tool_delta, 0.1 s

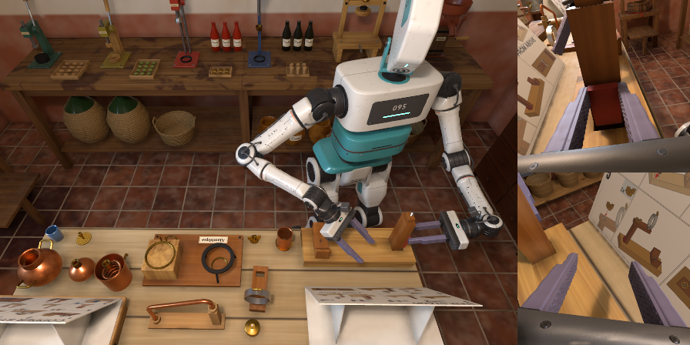R 346 985 522, 68 62 -40, -61 17 -78, 70. L 522 998 587, -97 25 2, 2 0 100, 39. Base. Camera 1113, -1 75 67, 100 1 0

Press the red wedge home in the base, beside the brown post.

R500500500 L495499503500500500490 B500500500
